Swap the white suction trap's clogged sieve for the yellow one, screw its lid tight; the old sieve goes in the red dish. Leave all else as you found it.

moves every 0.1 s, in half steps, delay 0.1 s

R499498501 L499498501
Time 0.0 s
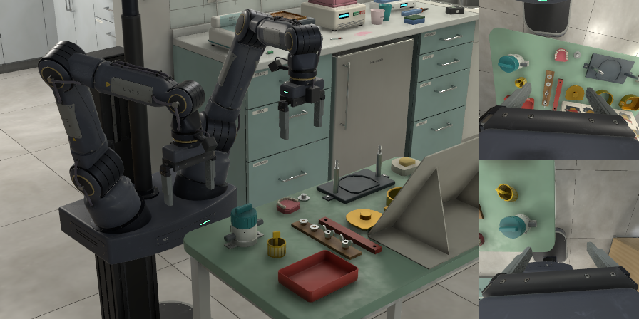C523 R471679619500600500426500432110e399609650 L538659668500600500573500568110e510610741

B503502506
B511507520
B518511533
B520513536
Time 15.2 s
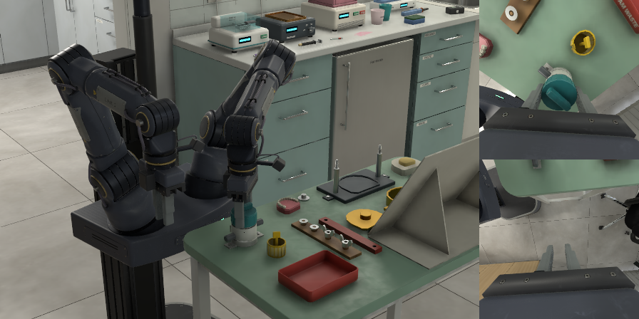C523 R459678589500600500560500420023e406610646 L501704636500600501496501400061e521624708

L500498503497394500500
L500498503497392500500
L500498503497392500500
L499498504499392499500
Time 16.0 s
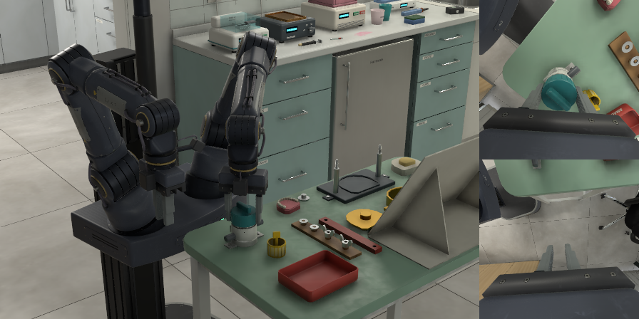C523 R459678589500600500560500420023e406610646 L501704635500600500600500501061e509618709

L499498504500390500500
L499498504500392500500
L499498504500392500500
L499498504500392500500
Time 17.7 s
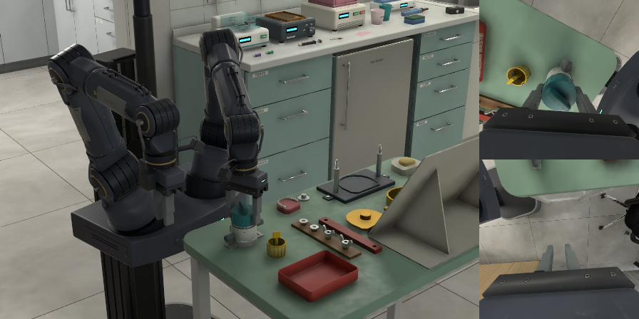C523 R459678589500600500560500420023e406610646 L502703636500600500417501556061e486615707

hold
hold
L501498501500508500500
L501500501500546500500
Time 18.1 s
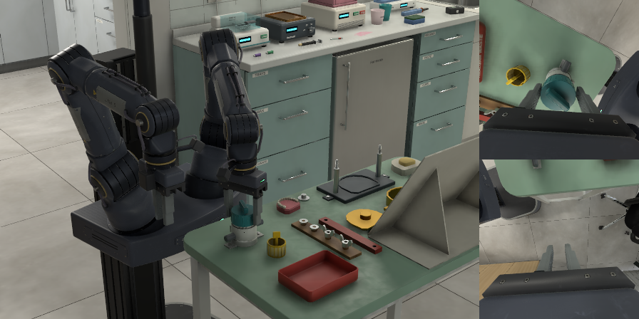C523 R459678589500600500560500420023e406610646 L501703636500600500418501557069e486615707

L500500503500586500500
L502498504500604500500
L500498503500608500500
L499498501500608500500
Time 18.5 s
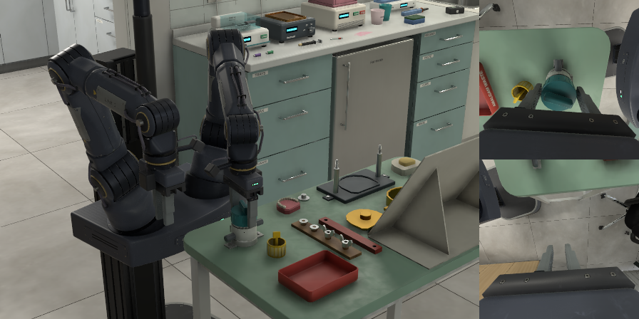C523 R459678589500600500560500420023e406610646 L501703636500600500467500594069e493615708

L499498501500610500500
L500498503500608500500
L500500503500608500500
L500500503500606500500
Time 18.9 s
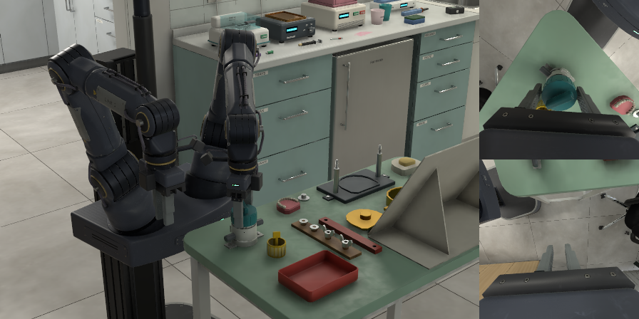C523 R459678589500600500560500420023e406610646 L501703636500600500547500588069e501616709

L500498503500608500500
L500498503500608500500
L500498503500606500500
L500498503500606500500
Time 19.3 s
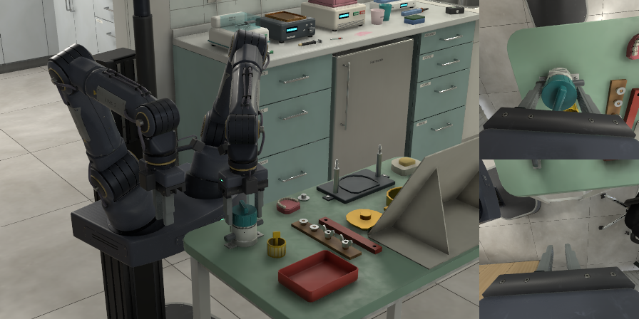C523 R459678589500600500560500420023e406610646 L501703636500600500596500526069e508617709

L499498504500608500500
L499500504500608500500
L500500503499608499500
L499500501499606499500
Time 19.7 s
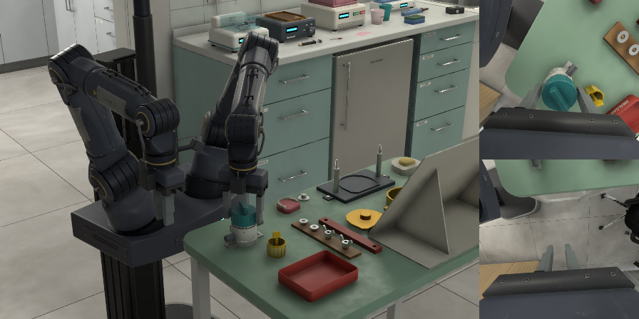C523 R459678589500600500560500420023e406610646 L501703636500600500585500448069e514620709

L499498501500608500500
L500498503500606500500
L500500503500606500500
L500500503500608500500
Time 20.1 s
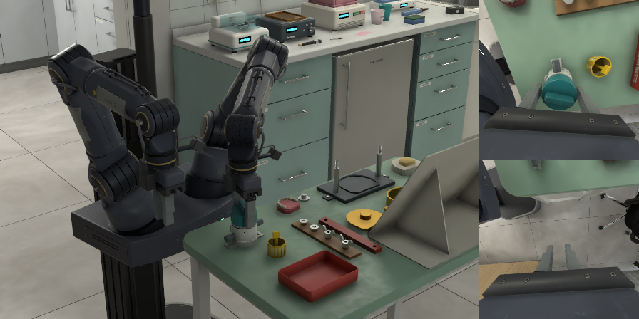C523 R459678589500600500560500420023e406610646 L501703636500600500520500402069e520623709

L500498503499608499500
L500498503499608499500
L500498503500608500500
L500498503500608500500
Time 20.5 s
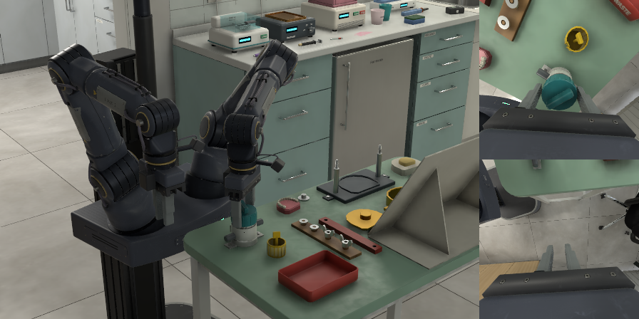C523 R459678589500600500560500420023e406610646 L501703636500600500442500418069e526627708

L499500501500600500500
L500500503500560500500
L500498503500522500500
hold
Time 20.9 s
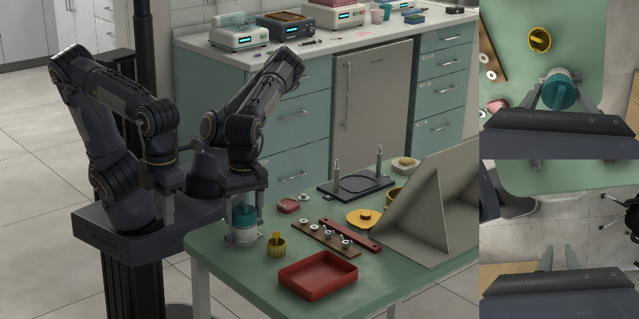C523 R459678589500600500560500420023e406610646 L501703636500600500407500463069e529629708

L499500501500500500479
hold
hold
L500498503
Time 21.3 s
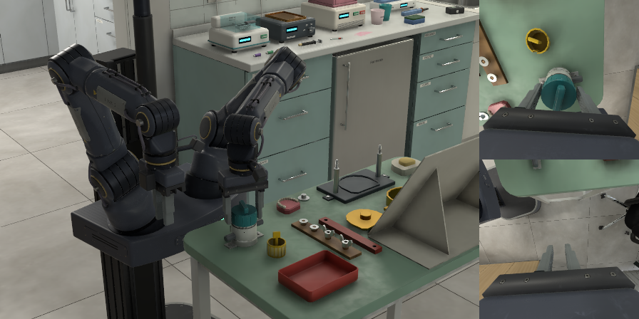C523 R459678589500600500560500420023e406610646 L501703636500600500407500464061e529629707

hold
hold
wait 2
L499498501500456500500e496496502
L499498501500412500500
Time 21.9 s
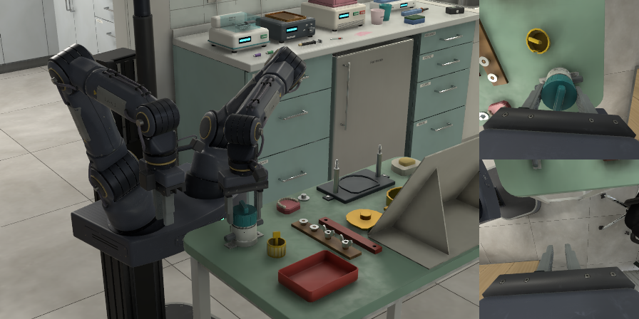C523 R459678589500600500560500420023e406610646 L501703636500600500412500453061e529629707

L500498503500394500500
L500498503500394500500
L500498503500394500500
L500498503500396500500
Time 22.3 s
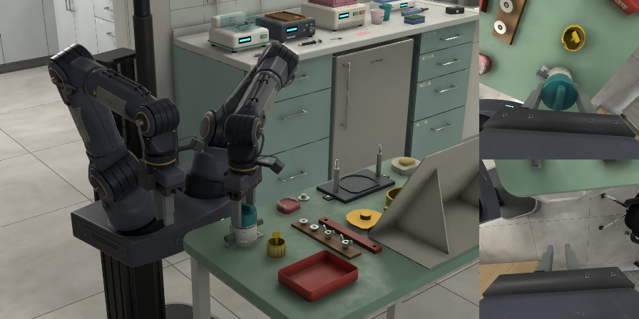C523 R459678589500600500560500420023e406610646 L501703636500600500473500404061e523625708

L500498503500396500500
L500498503500394500500
L499498504500394500500
L499498504500394500500
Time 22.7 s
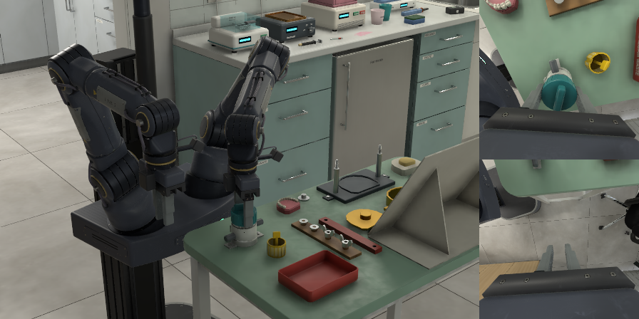C523 R459678589500600500560500420023e406610646 L501703636500600500549500413061e517621709

L499498504500394500500
L499498504500394500500
L499498504500396500500
L499498504500394500500
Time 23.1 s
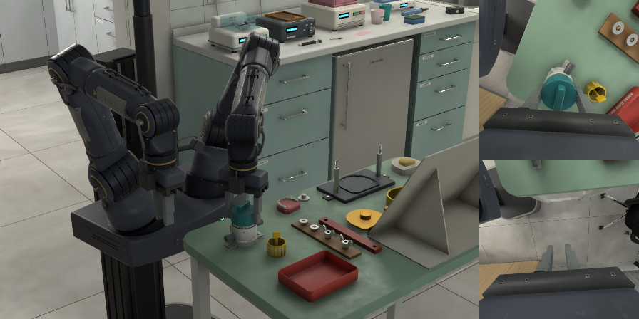C523 R459678589500600500560500420023e406610646 L501703635500600500597500474061e511619709

L499498504500396500500
L499498504500396500500
L499498504500396500500
L499498504500396500500
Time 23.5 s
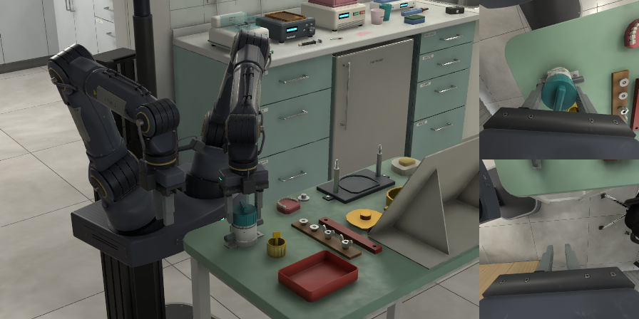C523 R459678589500600500560500420023e406610646 L502703635500600500586500551061e505617709

L499498504500398500500
L499498504500396500500
L499498504500394500500
L497498503500398500500
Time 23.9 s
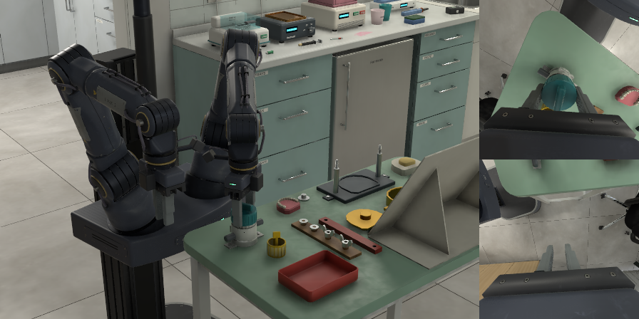C523 R459678589500600500560500420023e406610646 L502703636500600500524500597061e498615709

L497498503500398500500
L497496503500394500500
L497496503500394500500
L497494503500396500500
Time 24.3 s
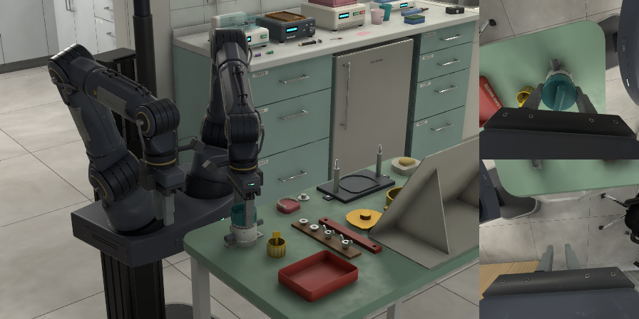C523 R459678589500600500560500420023e406610646 L502703636500600500448500586061e491615708

L497492503500396500500
L497492503500400500500
L500496503500440500500
L501498501500478500500
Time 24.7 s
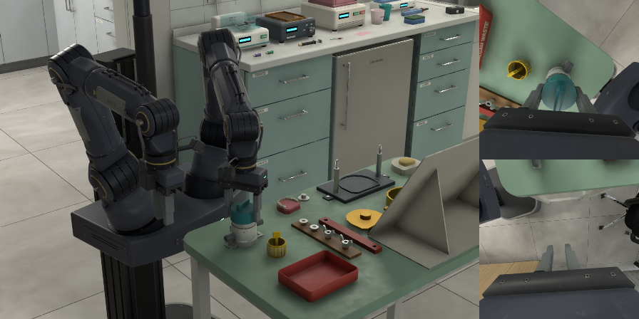C523 R459678589500600500560500420023e406610646 L501702636500600500407500537061e485615707

hold
hold
L499488504
L499474504
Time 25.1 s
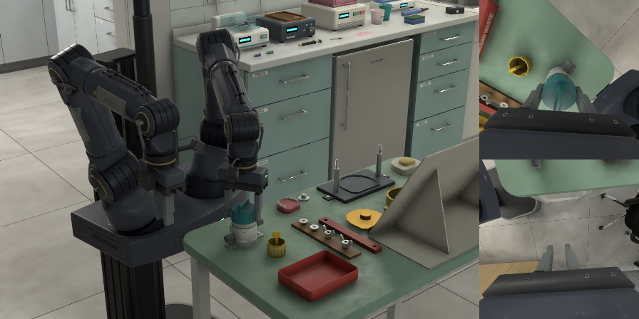C523 R459678589500600500560500420023e406610646 L501701636500600500406500535061e484615707

L502454504
R502500504 L506440508
R512502516 L520438526
R527504535 L535446545
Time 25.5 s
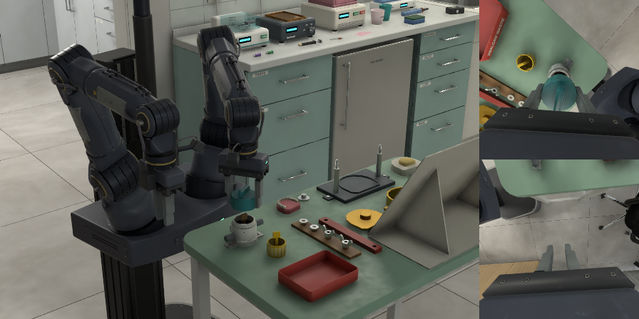C523 R460679590500600500560500420023e406610646 L503690638500600500406500535061e486613712

R546508557 L550464561
R559514572 L559480572
R568518580 L565486577
R567516581 L565486577
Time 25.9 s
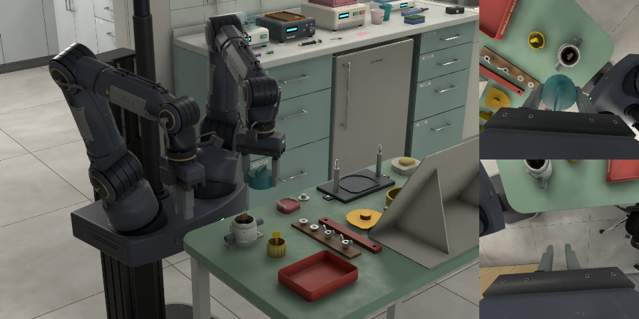C523 R473682604500600500560500420023e408610646 L516684652500600500406500535061e492608725

R567516581 L564488576500500500500
R567516581 L562488577
R568518583 L564486579
R567518578 L562486574
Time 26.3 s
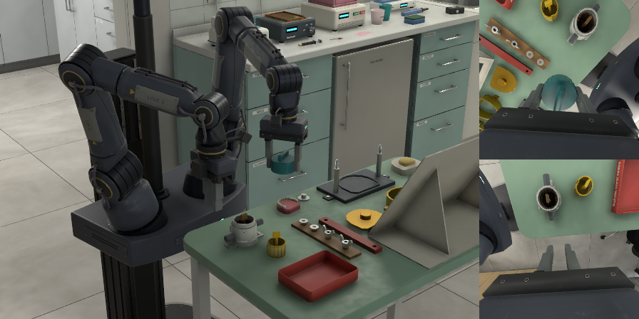C523 R488686621500600499560500420023e415610643 L530681668500600499406500535061e498606738

R561524573 L558488568
R555528565 L552490562
R537526546 L538492547
R521518527 L523494531
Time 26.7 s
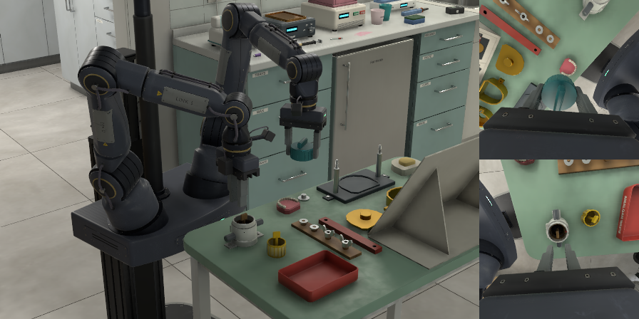C523 R500692634500600499560500420023e425611641 L542680681500600499406500535061e501605747

R509508514 L509496514
R503502505
R500500503
hold
